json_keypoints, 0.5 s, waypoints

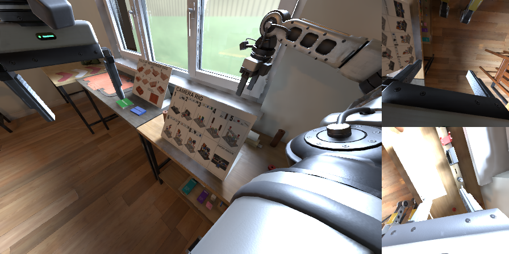R 337 -535 311, 15 0 -99, 0 -100 0, 69. L 402 -41 410, 0 0 -100, 0 100 0, 110. Base. Head -40 41. Camera 105 -54 537, 57 -48 -66, -64 -77 0
{"right": {"points": [319.2, -534.9, 430.2, 337.2, -490.4, 311.5, 336.9, -579.7, 311.5]}, "left": {"points": [402.2, -40.5, 529.9, 402.0, 24.3, 409.8, 402.2, -105.7, 409.9]}, "base": [0.0, 0.0, 0.000], "head": [-0.700, 0.720]}

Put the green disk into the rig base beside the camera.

{"right": {"points": [317.2, -535.7, 430.5, 334.9, -490.8, 311.8, 335.3, -580.1, 311.8]}, "left": {"points": [401.3, -41.2, 530.0, 401.3, 23.7, 410.0, 401.5, -106.3, 410.1]}, "base": [0.2, 0.0, -0.281]}
